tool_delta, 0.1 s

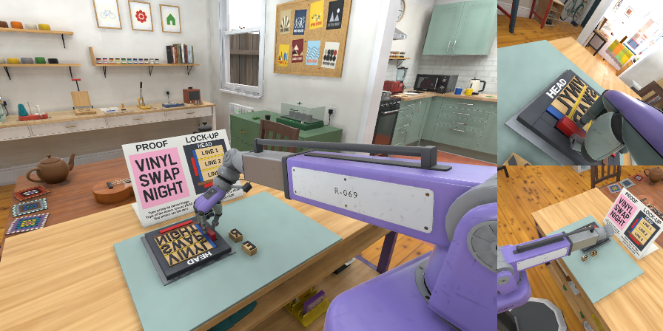R -118 498 676, 1 100 -1, -82 0 -58, 0, tips 15 39 121, 16 63 122, 7 32 73, -8 28 66, -17 31 57. Base. Camera 550, 0 38 92, 100 -1 0

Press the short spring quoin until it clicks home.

R500500502500497500501t501513495i502486496m500500499r500500499l500500500 B500500500
